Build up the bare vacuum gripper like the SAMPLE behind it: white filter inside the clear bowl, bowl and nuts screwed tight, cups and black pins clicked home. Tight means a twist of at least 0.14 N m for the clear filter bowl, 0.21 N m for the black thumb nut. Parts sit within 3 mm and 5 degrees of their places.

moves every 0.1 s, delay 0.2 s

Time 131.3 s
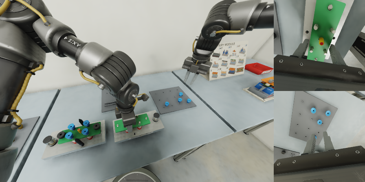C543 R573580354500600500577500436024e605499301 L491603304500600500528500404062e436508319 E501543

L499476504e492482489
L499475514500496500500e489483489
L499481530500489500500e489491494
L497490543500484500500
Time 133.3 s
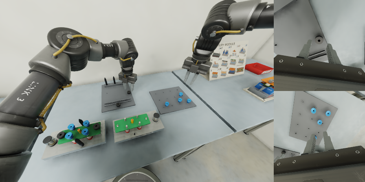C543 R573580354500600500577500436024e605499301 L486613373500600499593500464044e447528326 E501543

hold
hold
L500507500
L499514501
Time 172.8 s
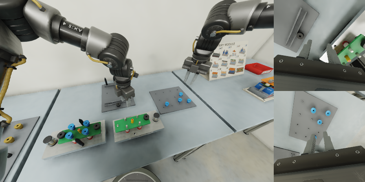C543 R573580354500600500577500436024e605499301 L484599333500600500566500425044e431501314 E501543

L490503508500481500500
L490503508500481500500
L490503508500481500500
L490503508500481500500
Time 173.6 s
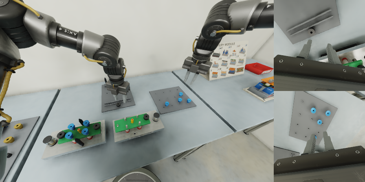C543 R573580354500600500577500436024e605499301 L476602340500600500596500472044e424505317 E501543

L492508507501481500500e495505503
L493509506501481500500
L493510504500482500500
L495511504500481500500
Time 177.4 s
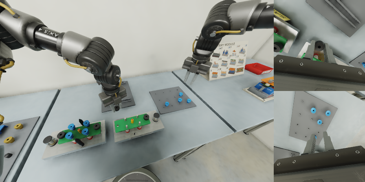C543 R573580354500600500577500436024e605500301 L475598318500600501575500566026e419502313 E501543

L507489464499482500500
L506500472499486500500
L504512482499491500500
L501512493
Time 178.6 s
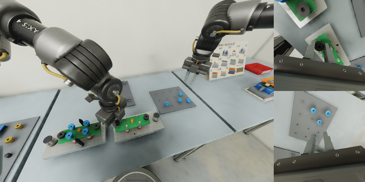C543 R573580354500600500577500436024e605499301 L479596300500600500551500586026e424499312 E501543

L500507500
hold
L500501500
hold
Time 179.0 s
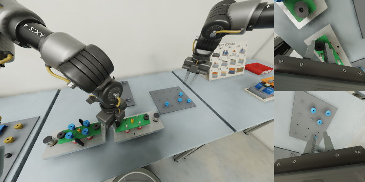C543 R573580354500600500577500436024e605499301 L478599300500600500551500586025e425500313 E501543

hold
L500501499500521500500
L500501499500542500500
L500501499500552500500e499503502
L500501499500552500500
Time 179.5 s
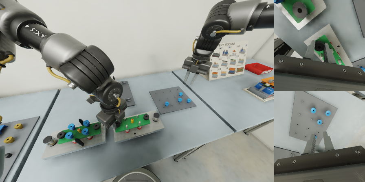C543 R573580354500600500577500436024e605499301 L478599300500600500567500574025e425501314 E501543

L500501499499553500500
L500501499499553500500e500503502
L500501499500553500500
L499501499500552500500
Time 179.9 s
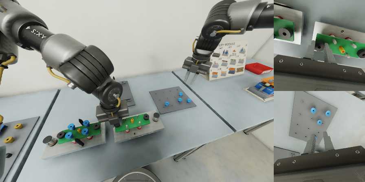C543 R573580354500600500577500436024e605499301 L479599301500600500600500498025e425502314 E501543

L499501499500553500500
L499501499500553500500e500502501
L499501499500553500500
L499501499500552501500
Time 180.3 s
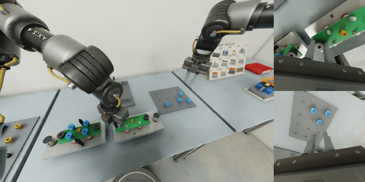C543 R573580354500600500577500436024e605499301 L478599300500600500577500436025e424503315 E501543

L499501499500553500500
L499501500500553500500e500503501
L499501500500552501500
L498501500500552500500
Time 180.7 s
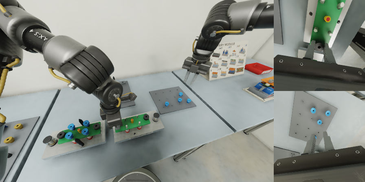C543 R573580354500600500577500436024e605499301 L479599300500600500512500401025e424504316 E501543

L498501500500552500500
L499501500500553500500e501501501
L499501500500552500500
L499501501501552500500
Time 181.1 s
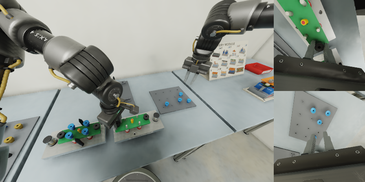C543 R573580354500600500577500436024e605499301 L478599300500600500439500420025e424506317 E501543

L499501501500552500500
L499501501500553500500e500503501
L499501501500552500500
L499501501500548500500
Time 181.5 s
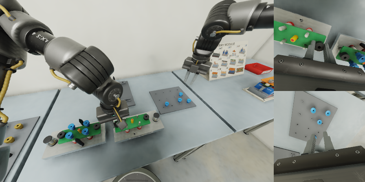C543 R573580354500600500577500436024e605500301 L478600300500600500401500484025e424507318 E501543

L500501501500531500500
L500501501500512500500
hold
hold
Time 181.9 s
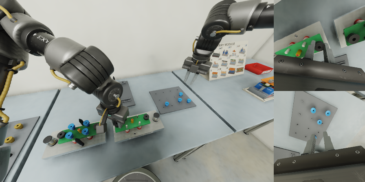C543 R573580354500600500577500436024e605499301 L478600300500600500408500539025e424508318 E501543

L500501501500500500510
L500501501500500500509
hold
hold
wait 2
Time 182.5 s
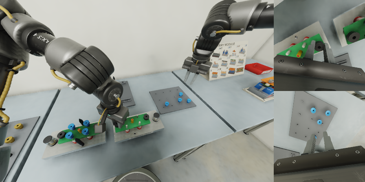C543 R573580354500600500577500436024e605499301 L478600300500600500408500540026e424508318 E501543

hold
hold
L500499499500496500500
L500500499500477500500e500496498
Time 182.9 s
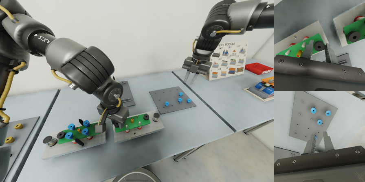C543 R573580354500600500577500436024e605499301 L478600300500600500408500540034e424508318 E501543

L500500500501456500500
L500500500501446500500
L500500500500444500500
L500500500500444500500e499496498
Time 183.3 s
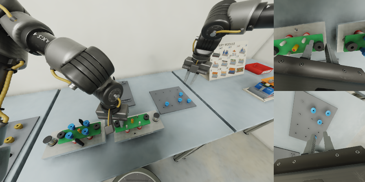C543 R573580354500600500577500436024e605499301 L478600300500600500401500488034e424507317 E501543

L500500500500444500500
L500499500500445500500
L500500500500444500500e499496498
L499500500501443500500
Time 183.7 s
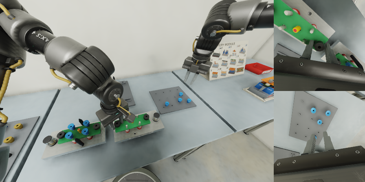C543 R573580354500600500577500436024e605499301 L478600300499600500440499420034e424506317 E501543

L500500500501444500500
L500499500500445500500
L500500500500444499500e500496498
L500500500500443500500
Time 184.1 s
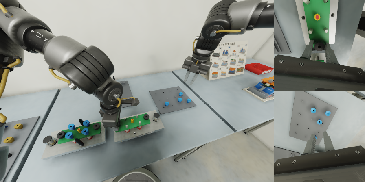C543 R573580354500600500577500436024e605499301 L478599301499600500518500402034e424504316 E501543

L500500499500444500500
L500500499500444500500e501497498
L500500500500444500500
L500500500500444500500
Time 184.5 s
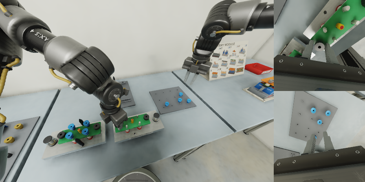C543 R573580354500600500577500436024e605500301 L478600300500600500585500447034e425503315 E501543

L500500500500444500500e501496497
L500500500500444500500
L500499500500444500500
L500499499500444500500
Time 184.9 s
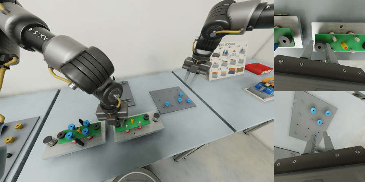C543 R573580354500600500577500436024e605499301 L478600300500600500594500535034e425502314 E501543

L499500500500444500500e502495497
L499500500500444500500
L500500500500444500500
L500500499500444500500
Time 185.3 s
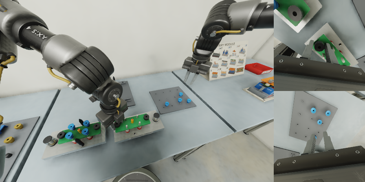C543 R573580354500600500577500436024e605500301 L478600300500600500547500588034e425500314 E501543

L500500500500444500500e502496497
L500500500500445500500
L500500500500448500500
L500500500499467500500
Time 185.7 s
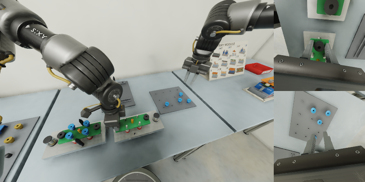C543 R573580354500600500577500436024e605500301 L478600300500600501458499591034e426499313 E501543

L500500500499487500500
L500500500500498500500
L500500499500500500466
hold
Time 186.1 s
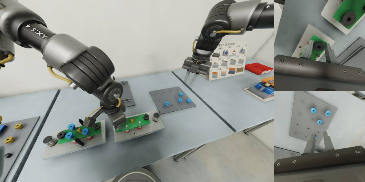C543 R573580354500600500577500436024e606499301 L478600300500600500441500581034e426499313 E501543

hold
hold
L500500500500504500500
L500500500500523500500e500499499
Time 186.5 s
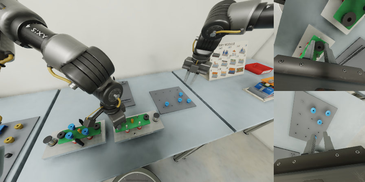C543 R573580354500600500577500436024e605499301 L478600300500600500441500581026e426499313 E501543

L500500500500544500500
L500500500500554500500
L500500500500556500500e499502502
L500500500500556500500
